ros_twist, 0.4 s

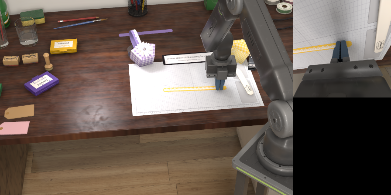R 375 -282 767, 0 0 -100, -74 -67 0, 2. Camera -302 823 1838, 51 -55 -66, -76 -65 -4

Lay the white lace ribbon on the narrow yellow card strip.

twist: {linear: {x: 0.000, y: 0.000, z: 0.000}, angular: {x: 0.00, y: 0.00, z: 0.00}}
gripper: {position: 0.030}
